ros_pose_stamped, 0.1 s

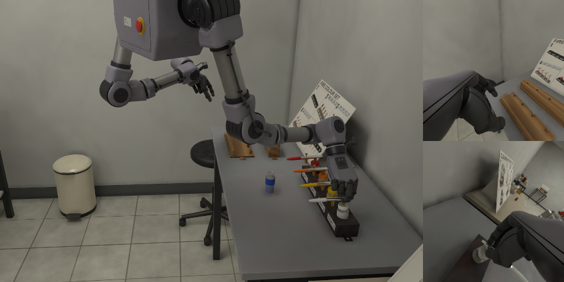R 412 -433 120, 5 -2 -100, -40 -92 0, 6, tips 15 35 124, 21 56 126, 5 54 125, -12 43 56, -28 40 51. L 388 300 253, 36 -30 -88, -64 -77 0, 28, tips 15 -17 125, 23 -76 126, 5 -43 74, -11 -40 66, -27 -38 59. Base. Camera -587 -1111 826, 52 75 -42, 82 -57 1
right_pose: {position: {x: 0.4117, y: -0.4325, z: 0.1196}, orientation: {x: 0.978, y: -0.205, z: 0.028, w: 0.007}}
right_gripper: {position: 0.0056}
right_thumb: {thumb_x: 0.0152, thumb_y: 0.0347, thumb_z: 0.1239}
right_index: {index_x: 0.0212, index_y: 0.0562, index_z: 0.1255}
right_middle: {middle_x: 0.0050, middle_y: 0.0544, middle_z: 0.1251}
right_ring: {ring_x: -0.0118, ring_y: 0.0429, ring_z: 0.0561}
right_little: {little_x: -0.0277, little_y: 0.0401, little_z: 0.0509}
left_pose: {position: {x: 0.3881, y: 0.3003, z: 0.2528}, orientation: {x: 0.912, y: -0.332, z: 0.228, w: 0.083}}
left_gripper: {position: 0.0280}
left_thumb: {thumb_x: 0.0153, thumb_y: -0.0167, thumb_z: 0.1246}
left_index: {index_x: 0.0231, index_y: -0.0759, index_z: 0.1260}
left_middle: {middle_x: 0.0050, middle_y: -0.0434, middle_z: 0.0740}
left_ring: {ring_x: -0.0113, ring_y: -0.0402, ring_z: 0.0659}
left_little: {little_x: -0.0271, little_y: -0.0378, little_z: 0.0591}
base: {forward: 0.0000, left: 0.0000, turn_left: 0.000}

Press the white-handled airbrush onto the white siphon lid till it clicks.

right_pose: {position: {x: 0.4110, y: -0.4320, z: 0.1189}, orientation: {x: 0.979, y: -0.203, z: 0.028, w: 0.006}}
right_gripper: {position: 0.0000}
right_thumb: {thumb_x: 0.0162, thumb_y: 0.0437, thumb_z: 0.1209}
right_index: {index_x: 0.0212, index_y: 0.0512, index_z: 0.1235}
right_middle: {middle_x: 0.0050, middle_y: 0.0504, middle_z: 0.1231}
right_ring: {ring_x: -0.0117, ring_y: 0.0430, ring_z: 0.0562}
right_little: {little_x: -0.0275, little_y: 0.0402, little_z: 0.0509}
left_pose: {position: {x: 0.3881, y: 0.3005, z: 0.2528}, orientation: {x: 0.912, y: -0.332, z: 0.228, w: 0.083}}
left_gripper: {position: 0.0278}
left_thumb: {thumb_x: 0.0152, thumb_y: -0.0168, thumb_z: 0.1246}
left_index: {index_x: 0.0233, index_y: -0.0763, index_z: 0.1260}
left_middle: {middle_x: 0.0050, middle_y: -0.0432, middle_z: 0.0734}
left_ring: {ring_x: -0.0114, ring_y: -0.0406, ring_z: 0.0658}
left_little: {little_x: -0.0271, little_y: -0.0378, little_z: 0.0592}
base: {forward: 0.0001, left: 0.0002, turn_left: 0.000}
